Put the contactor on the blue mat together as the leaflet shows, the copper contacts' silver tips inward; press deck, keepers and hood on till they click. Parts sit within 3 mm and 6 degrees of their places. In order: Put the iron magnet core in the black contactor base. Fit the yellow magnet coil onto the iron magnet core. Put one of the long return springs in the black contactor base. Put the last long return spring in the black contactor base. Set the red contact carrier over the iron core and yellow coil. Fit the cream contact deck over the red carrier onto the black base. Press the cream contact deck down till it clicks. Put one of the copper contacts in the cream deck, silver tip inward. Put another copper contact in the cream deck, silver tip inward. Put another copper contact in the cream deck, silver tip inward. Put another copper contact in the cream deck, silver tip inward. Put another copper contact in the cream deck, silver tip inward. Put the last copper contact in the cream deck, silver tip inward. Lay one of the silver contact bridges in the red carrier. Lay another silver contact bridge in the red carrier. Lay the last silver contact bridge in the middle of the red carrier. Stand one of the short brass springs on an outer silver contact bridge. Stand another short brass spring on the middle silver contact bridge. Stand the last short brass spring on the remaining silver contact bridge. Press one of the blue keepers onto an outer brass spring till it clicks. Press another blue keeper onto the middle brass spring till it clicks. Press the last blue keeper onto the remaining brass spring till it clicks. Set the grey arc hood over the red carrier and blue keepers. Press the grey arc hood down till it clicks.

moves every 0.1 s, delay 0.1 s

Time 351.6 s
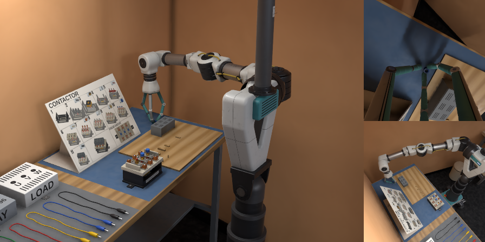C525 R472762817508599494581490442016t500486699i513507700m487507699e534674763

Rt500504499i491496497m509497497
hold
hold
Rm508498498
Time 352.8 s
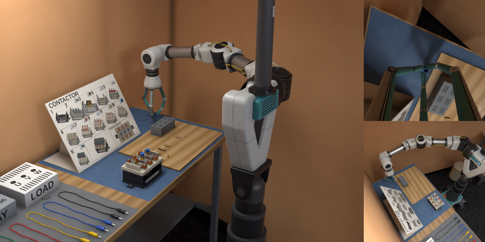C525 R472752816502600505579502438011t500490697i512504699m488504699e550663772

R500474455519507515500
R498485437519507516500
R497493422520507517500
R496498413520507518500e503478497
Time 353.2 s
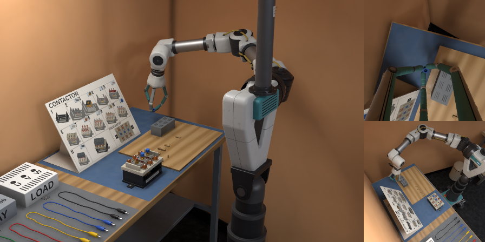C525 R471742803485594531569532436011t500490697i512504699m488504699e569650777

R496501411520507519500e481482493
R497504417519507519500
R497509427519507519500
R498520443518507520500
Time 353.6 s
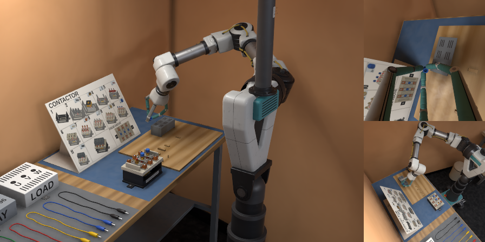C525 R469742776469578554554561442011t500490697i512504699m488504699e560645774

R499531458519506521500
R500537473519505521500e448545484
R501536484518504521500e456551483
R500524491512503515500e471537487
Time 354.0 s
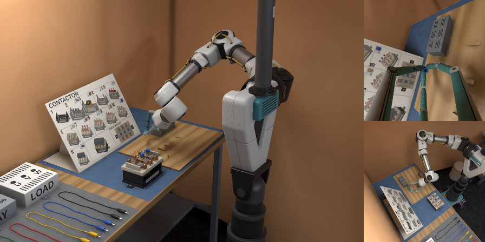C525 R469750764459559569536580453011t500490697i512504699m488504699e545655770

hold
hold
R501500499501500501500
hold
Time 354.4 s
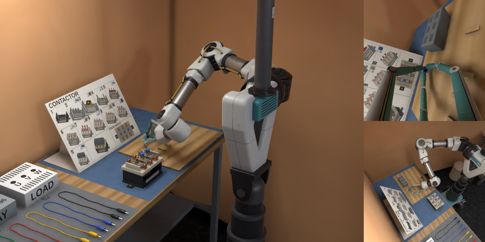C525 R468755763453546576524589461011t500490697i512504699m488504699e538664766

hold
hold
R500502499
R499505499
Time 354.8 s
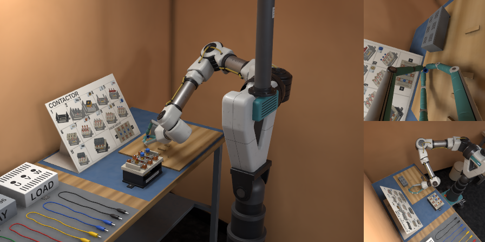C525 R468755763453545576524589461011t500490697i512504699m488504699e538664766

R499506499
R499504499
Rt500497501i495500499m505501499
R500500499t500492501i502504500m498505500
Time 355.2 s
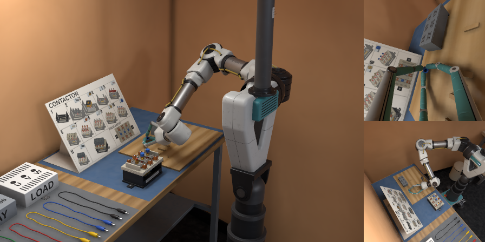C525 R468757763453545576524589461011t500490697i512504699m488504699e537666766

Rt500489502i506506501m494507501
Rt500491501i507506500m493506500
Rm495503501
Ri502501500m498501500
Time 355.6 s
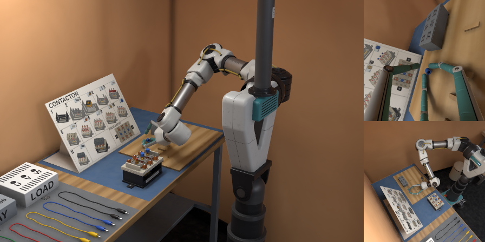C525 R468758763453545576524589461030t500479699i518511699m482511699e537666766

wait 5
R499499500
hold
hold
hold
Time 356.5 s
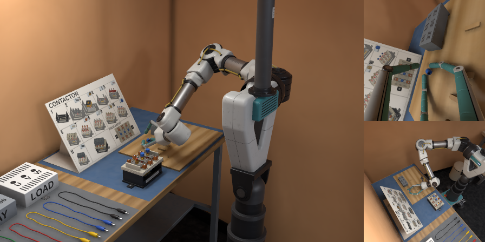C525 R467758763453545576524589461032t500478699i519511699m481511699e537666766

hold
R501495498
R502491496
R503488495
R503487494
R503487494
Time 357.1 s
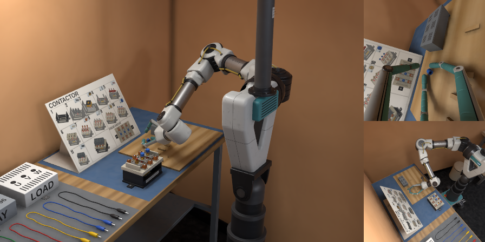C525 R468756763453545576524589461032t500478699i519511699m481511699e538665766

R503488495
R502491496
hold
hold
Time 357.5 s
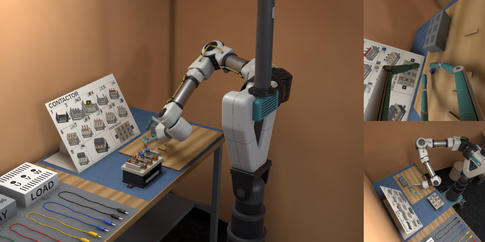C525 R469752761453545576524589461032t500478699i519511699m481511699e538663767

hold
R500494500490500493500t500502500i498499500m502499500e516481508
R499489502479500486500t500504499i495497499m505497499
R497485506471499481500t500501500i499500500m501499500
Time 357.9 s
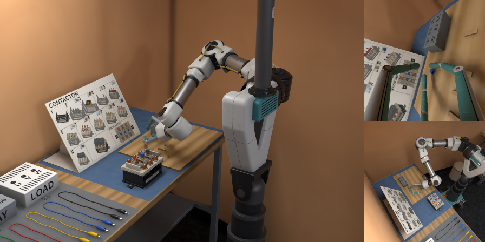C525 R469752761454548575526588459031t500478699i519511699m481511699e539662767

R496486507467499479500
R493490509466498479500i502501501
R490494511466499480500
R489499512466498480500
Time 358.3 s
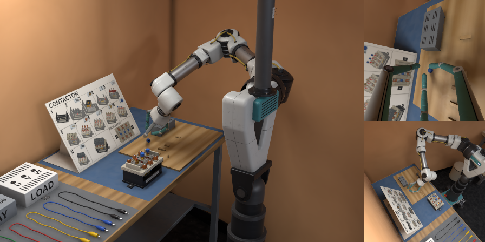C525 R469750763470580553544561434028t500480699i518510699m482510699e553651773

R490503513466498480500
R492505511466498481500
R494505508468499482500
R496503503477499488500
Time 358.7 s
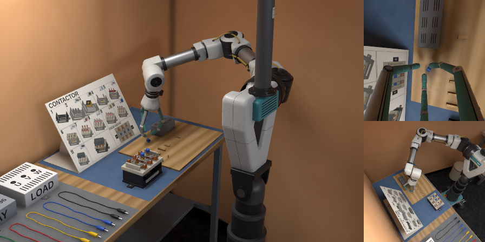C525 R467752765492598517555519418028t500479699i518510700m482510699e556655774

hold
hold
hold
hold
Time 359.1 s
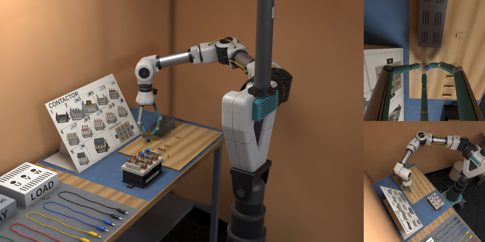C525 R467754765502600497556496417028t500479699i518510700m482510699e552660773

hold
hold
R501503499
R501508498
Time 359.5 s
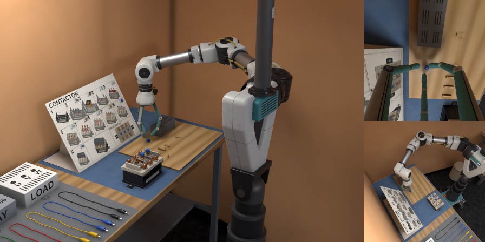C525 R467754765502600497556496417028t500479699i518510700m482510699e552660773

R501512498
R500513498
R500511499
R500508499
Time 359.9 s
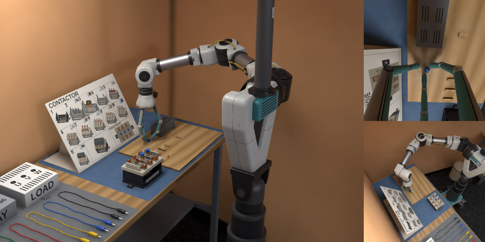C525 R467758764502600497556496417028t500479699i518510700m482510699e552662773

hold
hold
hold
Rt500504500i495497500m504498500
hold
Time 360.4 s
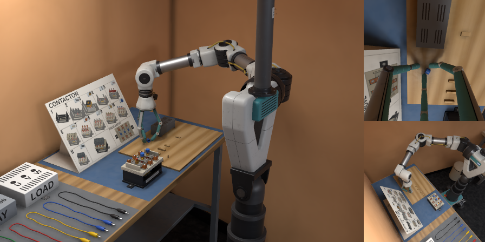C525 R467760765502600497556496417028t500480699i518510700m482510699e551663773

Rt500504500i495497500m504498500
Rt500504500i497498500m504498500
Rt500503499i495497498m504498499
Rt500505498i491495496m508496497
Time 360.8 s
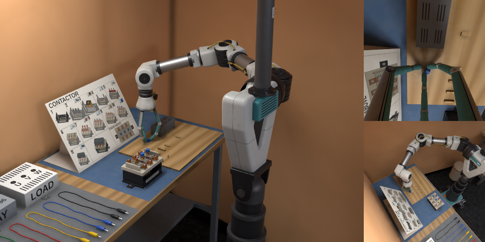C525 R467760765502600497556496417017t500486699i513507700m487507700e551663773

hold
Rt500504499i491497497m509496497
Ri491498498
hold
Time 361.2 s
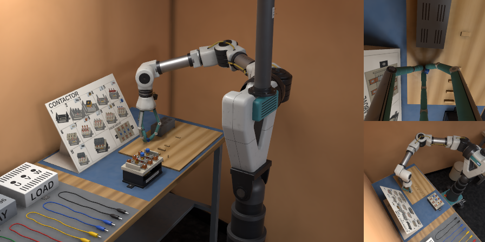C525 R467760765502600497556496417011t500490697i511503698m487505699e551663773

hold
hold
hold
hold
R502492497506500504500e506489502
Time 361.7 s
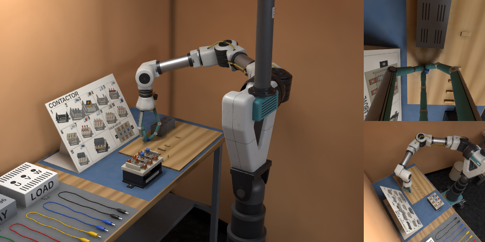C525 R467760765502600497556496417010t500491697i511503699m487504699e551663773

R503487495513500508500
R505484492523500515500
R508487489530500519500
R508491486533500522500
